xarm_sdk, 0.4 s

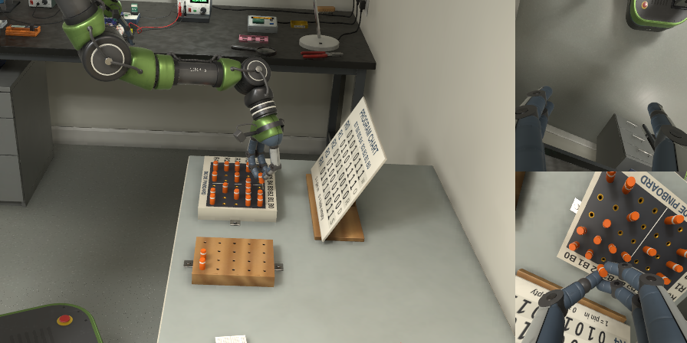R 584 -324 88, -1 0 -100, -21 98 0, 0, tips 0 -7 142, 12 12 146, -12 0 141. L 443 594 137, 0 0 -100, -100 0 0, 126, tips 0 75 145, 12 -74 147, -12 -74 147. Base. Camera -85 -1660 895, 39 79 -47, 91 -41 5
right.set_servo_cartesian([583.9, -323.7, 87.8, -179.9, -0.4, -168.2])
right.set_gripper_position(0)
right.move_thumb(0.0, -6.9, 142.4)
right.move_index(11.5, 12.4, 146.2)
right.move_middle(-11.5, -0.3, 141.4)
left.set_servo_cartesian([443.1, 594.0, 137.3, 179.8, -0.1, -90.0])
left.set_gripper_position(850)
left.move_thumb(0.0, 75.2, 145.4)
left.move_index(11.5, -74.1, 146.5)
left.move_middle(-11.5, -74.1, 146.5)
base.move(0.0, 0.0, 0.0)

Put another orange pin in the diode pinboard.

right.set_servo_cartesian([584.7, -323.3, 84.3, -180.0, -0.1, -168.1])
right.move_thumb(0.0, 9.6, 133.4)
right.move_index(11.5, -10.9, 134.7)
right.move_middle(-11.5, -6.5, 138.4)
left.set_servo_cartesian([442.1, 593.6, 138.0, 179.9, -0.1, -90.0])
base.move(-0.1, -0.1, 0.0)
